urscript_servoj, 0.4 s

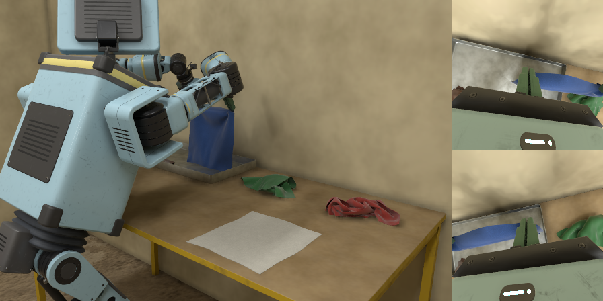R joints 134 2 -99 60 80 -73 -120, 698 3 1085, 57 1 -82, 1 -100 0, 2. L joints 135 31 -98 80 78 -71 -128, 695 189 1086, 57 -1 -82, 0 -100 1, 2. Torso joints 407. Base. Camera -660 -1134 1366, 73 63 -26, 65 -76 1
servoj([2.3424, 0.0436, -1.7320, 1.0393, 1.3912, -1.2656, -2.0972]) # right
rq_move(250) # right
servoj([2.3479, 0.5440, -1.7102, 1.3927, 1.3644, -1.2368, -2.2341]) # left
rq_move(250) # left
set_torso([0.407])
set_base([0.000, 0.000, 0.0000])

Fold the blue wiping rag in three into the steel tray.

servoj([2.2930, 0.0031, -1.7501, 0.9382, 1.3588, -1.2115, -2.1368]) # right
rq_move(255) # right
servoj([2.3133, 0.5084, -1.7479, 1.3157, 1.3436, -1.1649, -2.2568]) # left
rq_move(255) # left
